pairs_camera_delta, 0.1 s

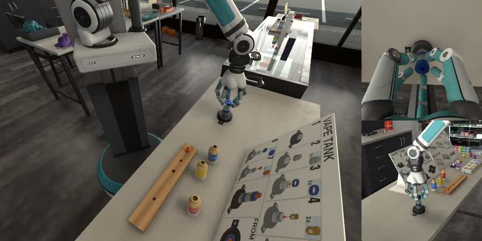R 211 -85 764, -1 72 69, -99 9 -11, 41, tips 0 -29 146, 26 -12 145, 18 22 146, -14 26 146, -28 -7 147. Camera 1434, 1 -73 -69

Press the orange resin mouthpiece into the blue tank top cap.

position x=+0 y=-1 z=-2 grip=-4 thumb thumb_x=+0 thumb_y=+3 thumb_z=+1 index index_x=-2 index_y=+4 index_z=+1 middle middle_x=-3 middle_y=-1 middle_z=+1 ring ring_x=-1 ring_y=-5 ring_z=+1 little little_x=+4 little_y=-1 little_z=+0
